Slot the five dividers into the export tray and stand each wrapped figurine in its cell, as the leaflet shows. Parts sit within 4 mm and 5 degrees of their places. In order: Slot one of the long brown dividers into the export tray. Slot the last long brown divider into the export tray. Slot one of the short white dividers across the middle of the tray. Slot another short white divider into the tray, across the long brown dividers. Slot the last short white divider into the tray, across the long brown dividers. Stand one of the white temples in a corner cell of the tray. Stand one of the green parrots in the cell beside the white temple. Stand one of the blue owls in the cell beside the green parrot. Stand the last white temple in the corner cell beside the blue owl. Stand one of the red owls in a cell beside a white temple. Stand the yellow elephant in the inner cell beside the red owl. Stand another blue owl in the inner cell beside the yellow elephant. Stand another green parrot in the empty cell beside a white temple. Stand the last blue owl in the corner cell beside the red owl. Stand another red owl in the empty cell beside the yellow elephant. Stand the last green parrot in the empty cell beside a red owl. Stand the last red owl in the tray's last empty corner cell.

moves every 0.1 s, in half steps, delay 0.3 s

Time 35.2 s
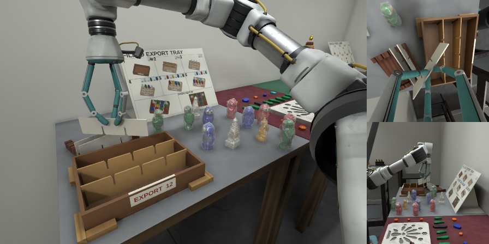C525 R459552365499599484484484403010t500497697i513508700m486508699e546488406

R563508435494566499500e539492506
R545514451497536499500e522504510
R527516472
R512514485
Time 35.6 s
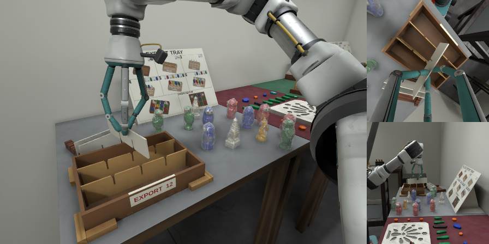C525 R472553351489598487424483437010t500497697i513508700m486507699e561479405

R505510492
hold
R501502497
R501500497
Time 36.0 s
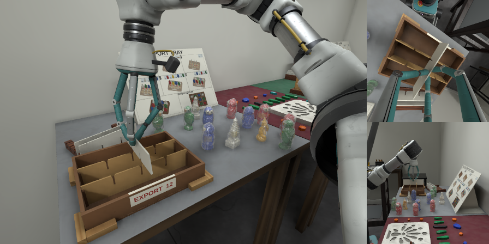C525 R477556347487598487417482446010t500497697i513508700m486507699e562480406

hold
hold
R502498499495500503500
R500498500491498508500
R501502502491498508500
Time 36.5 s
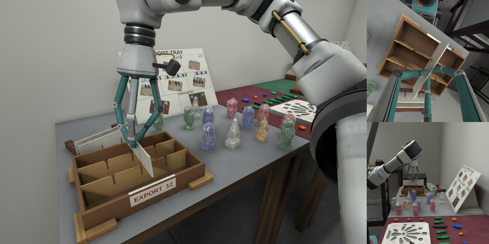C525 R477556347488598487417483446010t500497697i513508700m486507699e562480406

R502508499
R501510497497500502500
R500510496
R499508498
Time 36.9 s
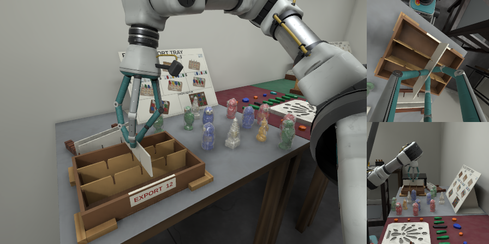C525 R477557347484597483419477447010t500497697i513508700m486507699e564482408

R499506498
R500504500
R500504500
R501506497503500501500
